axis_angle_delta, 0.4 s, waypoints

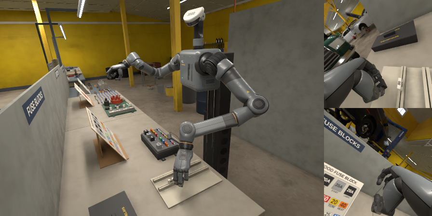R 602 -246 433, 40 1 -92, 92 0 40, 13, tips 17 26 108, 26 67 109, 6 44 75, -13 41 67. L 378 467 72, 1 0 -100, -56 -83 0, 21, tips 17 -27 123, 25 -65 124, 6 -64 124, -13 -40 63. Base. Camera 587 1027 626, -24 -91 -33, -96 28 -6

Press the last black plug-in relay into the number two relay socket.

right position: 0.0 0.0 0.0; gripper: 1.3; thumb: 0.0 0.0 0.0; index: 0.0 0.0 0.0; middle: 0.0 0.0 0.0; ring: 0.0 0.0 0.0
left position: 0.4 -6.3 5.9; rotation: 0.01 0.02 -1.00 10.6; gripper: 0.6; thumb: 0.7 -4.6 -2.5; index: -0.2 2.4 -1.0; middle: 0.0 2.5 -1.2; ring: 0.0 -0.1 -0.4
base: 0.0 0.0 0.0
